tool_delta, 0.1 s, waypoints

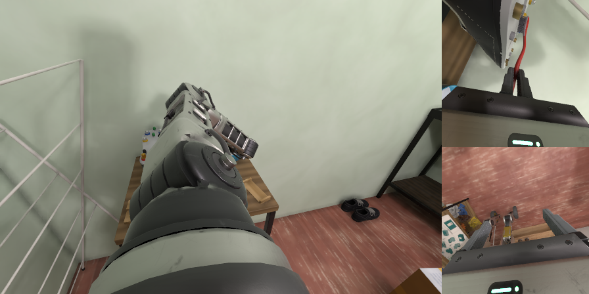R 382 285 -294, 0 100 0, 18 0 -98, 110. L -64 362 674, -77 8 64, -15 -99 -6, 9. Base. Head 80 32. Camera 547, 0 53 85, 100 0 0

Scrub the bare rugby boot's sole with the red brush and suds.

R500500500 L452489470502500499491 B500500500 E498500
